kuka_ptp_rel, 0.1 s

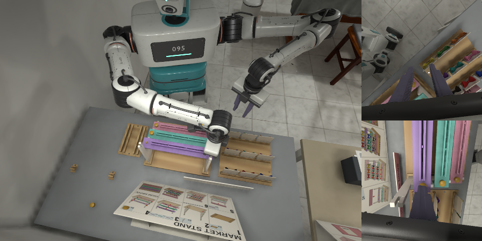R joints 100 -7 -100 61 104 -85 3, 487 86 981, 0 0 -100, -90 43 0, 0. L joints 126 63 -118 132 105 -84 14, 329 249 1008, 0 0 -100, 77 63 0, 40. Torso joints 387. Base. Camera 723 -49 1730, -47 4 -88, 12 99 -2

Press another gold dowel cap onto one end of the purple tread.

R: PTP_REL {A1 -0.09, A2 -0.02, A3 -0.04, A4 0.22, A5 -0.07, A6 0.11, A7 0.24}
R: GRIP(0.1)
